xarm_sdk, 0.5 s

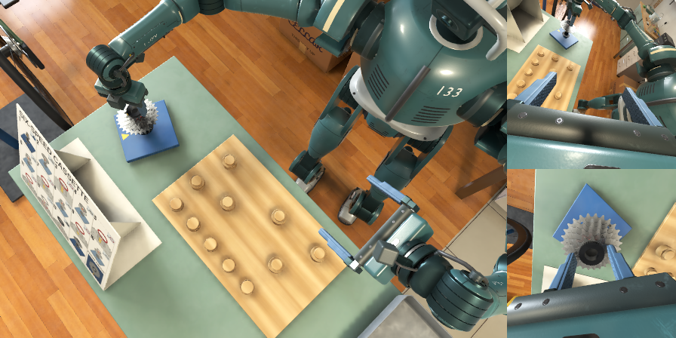R 463 -557 154, -1 0 -100, -34 94 0, 52. L 443 33 449, -26 -81 -53, -95 11 30, 110. Base. Camera 665 -16 1084, -27 -18 -95, -61 80 2
right.set_servo_cartesian([463.1, -557.1, 154.5, 179.9, -0.4, -159.9])
right.set_gripper_position(400)
left.set_servo_cartesian([442.9, 33.1, 448.7, 150.7, -52.7, -72.5])
left.set_gripper_position(850)
base.move(0.0, 0.0, 0.0)

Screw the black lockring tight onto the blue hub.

right.set_servo_cartesian([463.0, -557.0, 154.5, 179.8, -0.3, -101.5])
left.set_servo_cartesian([442.9, 33.0, 448.9, 150.7, -52.7, -72.5])
